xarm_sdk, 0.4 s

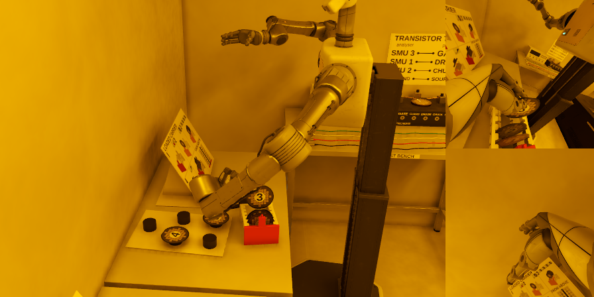R 502 -245 1419, 37 93 -8, 93 -37 4, 104, tips 9 -10 133, 25 112 135, 7 113 135, -11 113 131. L 330 359 1039, -82 -30 -49, -33 94 -2, 0, tips 17 -40 134, 25 -53 135, 6 -53 135, -11 -46 62. Base. Camera 155 1704 1859, 19 -88 -44, -98 -20 -1
right.set_servo_cartesian([502.4, -244.8, 1419.5, 151.5, -85.1, 96.8])
right.set_gripper_position(850)
right.move_thumb(8.8, -10.0, 133.1)
right.move_index(24.9, 112.2, 134.9)
right.move_middle(6.5, 112.7, 135.3)
right.move_ring(-11.4, 113.1, 131.3)
left.set_servo_cartesian([329.8, 359.2, 1038.7, -177.3, -60.5, -163.1])
left.set_gripper_position(0)
left.move_thumb(16.7, -39.5, 134.1)
left.move_index(25.0, -52.5, 135.0)
left.move_middle(6.5, -53.1, 135.3)
left.move_ring(-10.9, -45.6, 61.6)
base.move(0.0, 0.0, 0.0)

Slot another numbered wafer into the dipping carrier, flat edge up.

right.set_servo_cartesian([502.5, -244.4, 1419.5, 151.6, -85.1, 96.7])
left.set_servo_cartesian([329.7, 355.5, 973.9, -177.8, -59.4, -161.3])
left.move_thumb(13.8, -45.6, 131.9)
left.move_index(24.4, -49.8, 133.8)
left.move_middle(6.9, -50.5, 134.2)
left.move_ring(-10.9, -45.3, 61.6)
base.move(-0.1, 0.1, 0.0)
